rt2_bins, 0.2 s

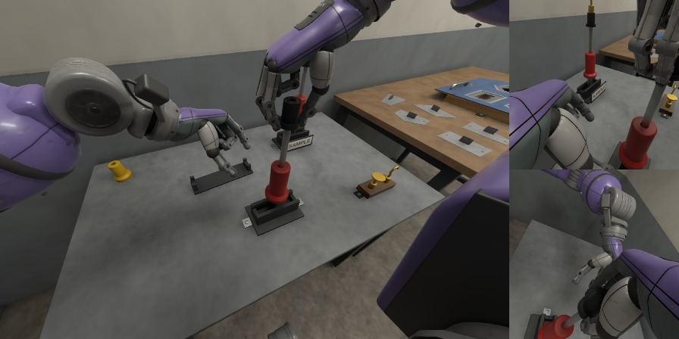R 378 -202 287, -1 0 -100, 45 89 -1, 23, tips 14 26 124, 24 66 125, 5 63 125, -10 43 56. L 432 -134 196, -39 -42 -82, -70 71 -3, 44, tips 15 -6 124, 15 -87 125, 6 -44 74, -10 -40 66. Base. Camera 189 -39 425, 61 -33 -72, -48 -88 0

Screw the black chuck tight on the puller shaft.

0 128 128 128 127 127 50 233 128 128 128 128 128 128 128 128 128 128 128 128 128 128 128 128 128 128 137 128 128 128 128 128 128 128 128 128 128 128 128 128 128 128
